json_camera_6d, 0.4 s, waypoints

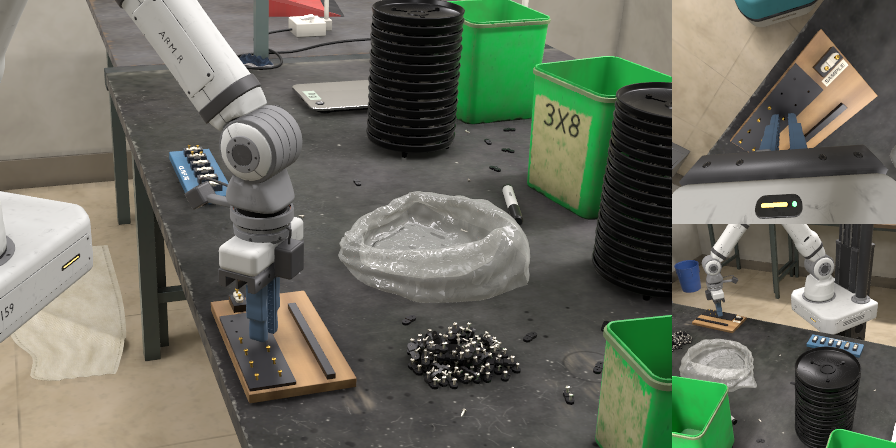R -84 118 1150, -2 91 41, 45 -36 82, 12. Camera 1385, 3 -91 -42
{"arm": {"position": [-0.084, 0.118, 1.150], "rotation": [-0.893, -0.201, 0.402, 0.449, -0.362, 0.817], "gripper": 0.012}}

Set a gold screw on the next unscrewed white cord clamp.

{"arm": {"position": [-0.084, 0.122, 1.151], "rotation": [-0.893, -0.200, 0.403, 0.450, -0.362, 0.817], "gripper": 0.009}}
